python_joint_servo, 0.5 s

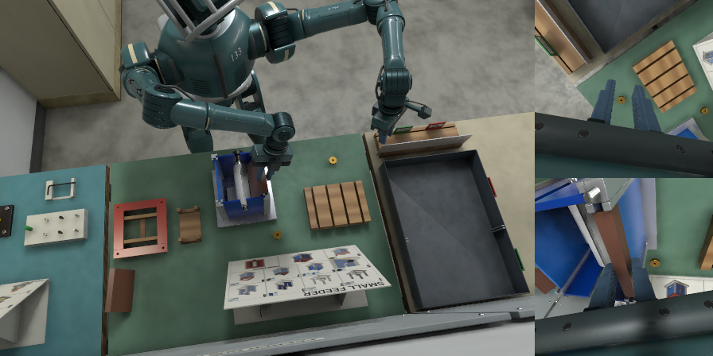R joints 126 -6 -118 83 -64 84 86, 447 18 182, 20 -33 -92, 21 93 -29, 21. L joints 138 58 -124 92 -76 89 56, 494 378 274, 23 8 -97, 48 -87 4, 24. Torso joints 404. Base. Camera 820 -115 1209, -33 13 -93, 37 93 0
right.servo_j([2.199, -0.108, -2.062, 1.456, -1.122, 1.469, 1.502])
right.gripper.move(0.021)
left.servo_j([2.414, 1.015, -2.161, 1.599, -1.334, 1.550, 0.985])
left.gripper.move(0.024)
torso.move(0.404)
base.move(0.000, 0.000, 0.000)

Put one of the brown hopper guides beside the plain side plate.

right.servo_j([2.198, -0.107, -2.061, 1.458, -1.123, 1.468, 1.501])
right.gripper.move(0.038)
